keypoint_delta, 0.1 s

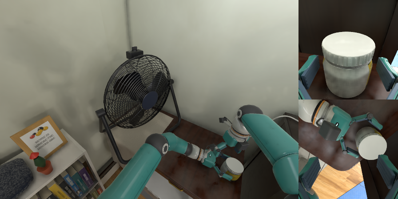R 351 526 328, 0 100 0, 99 0 15, 96. L 414 646 319, 90 9 -43, -44 0 -90, 96. Camera 695, 0 57 82, 100 0 0

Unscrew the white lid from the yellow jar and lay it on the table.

R500500500 L509502495501499501501499501
